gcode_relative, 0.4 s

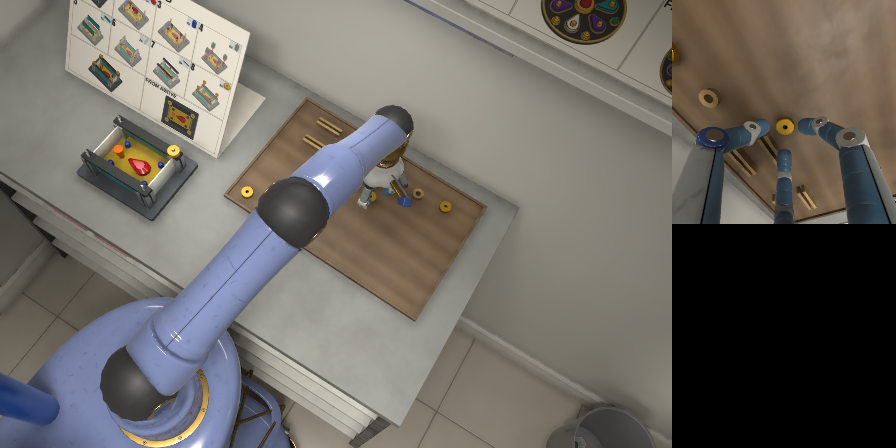R 633 -92 900, 1 0 -100, -51 86 0, 38, tips 0 -27 146, 24 13 146, -23 14 146. Base. Camera 39 -266 2079, 38 15 -91, 53 -85 7

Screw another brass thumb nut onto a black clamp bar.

G91 G1 X0.2 Y2.6 Z-15.3 A0.0 B0.0 C0.0 S31.3
M100 (thumb) 0.0 3.8 -1.1
M100 (index) -4.7 -2.1 -0.6
M100 (middle) 4.1 -3.1 -0.9
